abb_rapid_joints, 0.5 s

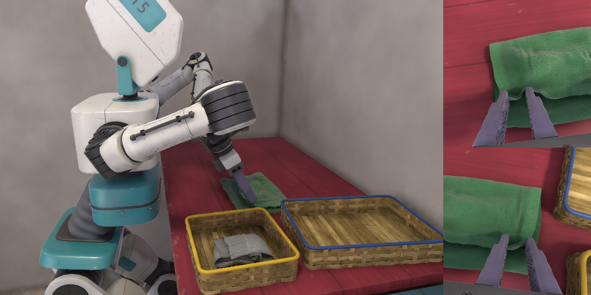R joints 119 33 -110 135 -105 73 -80, 407 -97 49, 48 4 -88, 8 -100 0, 28. L joints 124 21 -113 132 81 -73 116, 393 74 49, 47 4 -88, 8 -100 0, 28. Torso joints 201. Base. Camera 196 -957 474, 14 94 -30, 99 -14 0
T_ROB_R: MoveAbsJ [118.9,32.7,-110.2,134.8,-104.7,73.5,-80.1], vmax, fine, tool0;
T_ROB_R: g_MoveTo 28.5;
T_ROB_L: MoveAbsJ [124.5,21.0,-112.7,132.1,81.1,-73.0,115.7], vmax, fine, tool0;
T_ROB_L: g_MoveTo 27.7;
Set_torso [200.6];
Set_base [0.0,0.0,0.0];

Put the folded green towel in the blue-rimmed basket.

T_ROB_R: MoveAbsJ [119.7,26.9,-103.2,117.0,-81.3,77.2,-96.7], vmax, fine, tool0;
T_ROB_R: g_MoveTo 66.5;
T_ROB_L: MoveAbsJ [126.5,38.9,-108.9,127.1,100.4,-73.8,89.5], vmax, fine, tool0;
T_ROB_L: g_MoveTo 69.8;
Set_torso [202.8];
Set_base [-0.1,0.0,0.0];
